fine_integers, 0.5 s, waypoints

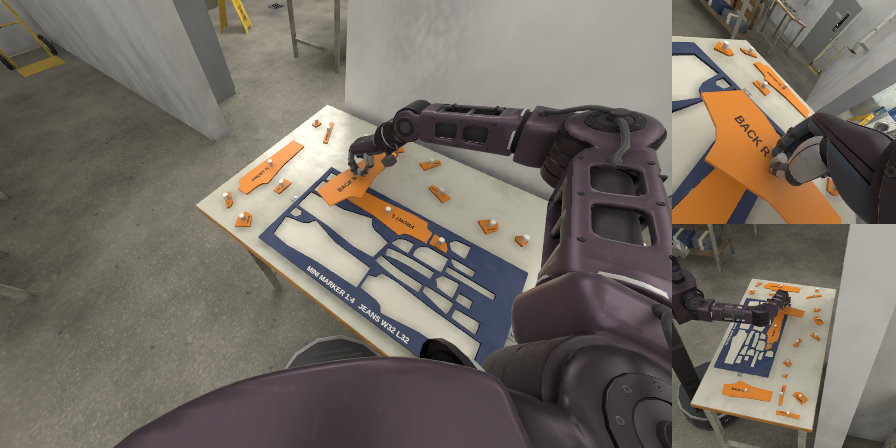R 563 -138 885, 0 0 -100, 65 76 0, 6, tips 13 28 105, 20 46 105, 5 47 106, -8 34 52, -17 32 48. Base. Camera 120 -12 1347, 53 -7 -85, -14 -99 0
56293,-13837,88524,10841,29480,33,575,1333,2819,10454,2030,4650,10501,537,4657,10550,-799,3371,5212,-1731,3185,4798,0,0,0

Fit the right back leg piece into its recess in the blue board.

52478,-11666,88562,1752,31394,53,0,1336,3264,10341,1943,4483,10439,519,4337,10442,-806,3384,5190,-1698,3176,4802,-3,18,-1
